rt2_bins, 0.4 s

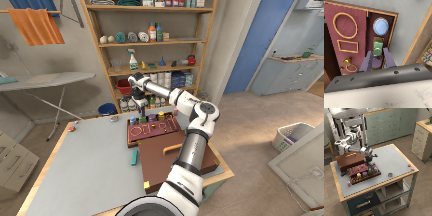R 785 -30 113, 0 1 -100, 93 37 0, 32. Base. Camera 253 -22 568, 75 -20 -62, -26 -97 0

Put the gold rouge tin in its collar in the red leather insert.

0 147 176 143 128 128 77 180 128 128 128
